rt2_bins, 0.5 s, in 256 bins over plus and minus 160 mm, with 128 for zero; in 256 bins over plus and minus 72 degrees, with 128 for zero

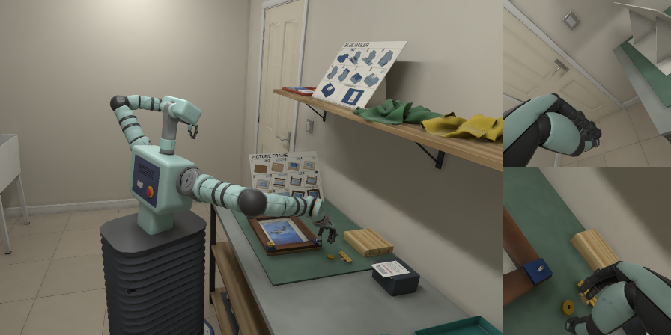R 429 -594 923, 0 0 -100, 97 -26 0, 36, tips 13 15 105, 20 63 106, 6 64 105. L 410 361 1155, 1 0 -100, -100 3 -1, 0, tips 12 -36 104, 20 -41 105, 6 -43 105. Base. Camera -618 -1248 1635, 65 69 -33, 74 -67 5

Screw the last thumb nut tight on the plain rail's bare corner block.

0 139 114 123 128 128 162 142 128 128 128 128 128 128 128 128 128 128 128 128 128 128 128 255 128 128 128 128 128 128 128 128 128 128 128 128
